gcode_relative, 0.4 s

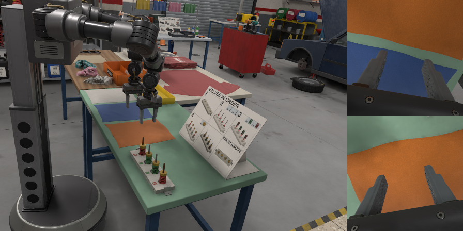R 482 -220 115, -1 0 -100, -94 -34 1, 57. L 417 -23 109, 0 0 -100, -94 -34 0, 54. Base. Camera 360 -1425 697, 18 89 -41, 98 -15 11

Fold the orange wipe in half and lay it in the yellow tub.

T1 G91 G1 X1.9 Y0.7 Z-23.1
T2 G91 G1 X2.0 Y-6.2 Z-17.8
